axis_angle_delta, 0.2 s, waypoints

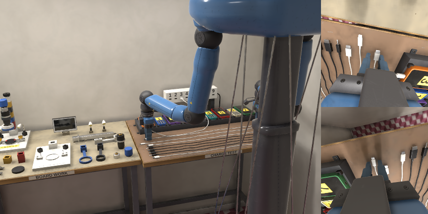R 413 -252 836, 0 -1 -100, -100 1 0, 21. L 411 413 840, 0 0 -100, 100 -2 0, 26. Base. Camera -1218 745 1608, 91 -23 -34, -25 -97 -3

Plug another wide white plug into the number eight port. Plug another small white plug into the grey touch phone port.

right position: 0.1 0.0 -0.3; rotation: -0.29 -0.94 0.16 0.1
left position: 0.0 0.0 -0.7; rotation: 0.09 -0.66 -0.75 0.8; gripper: 2.6
base: 0.0 0.0 0.0
